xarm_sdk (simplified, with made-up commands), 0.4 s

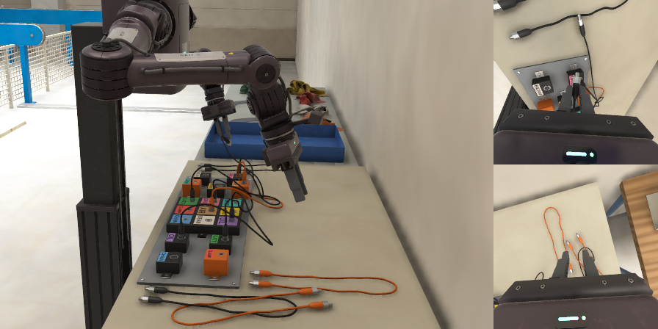R 441 -418 251, 37 -6 -93, -17 -99 0, 25. L 210 380 152, 30 -28 -91, 93 -14 35, 14. Base. Camera 385 -1541 670, -5 95 -31, 100 6 2
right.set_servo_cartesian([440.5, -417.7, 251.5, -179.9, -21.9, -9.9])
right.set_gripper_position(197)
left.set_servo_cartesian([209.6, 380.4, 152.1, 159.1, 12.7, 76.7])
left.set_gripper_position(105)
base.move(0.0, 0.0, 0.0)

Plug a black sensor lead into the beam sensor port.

right.set_servo_cartesian([441.1, -416.1, 251.9, -180.0, -21.9, -9.9])
left.set_servo_cartesian([178.4, 349.7, 143.5, 170.6, 42.2, 70.4])
left.set_gripper_position(2)
base.move(0.1, 0.0, 0.0)
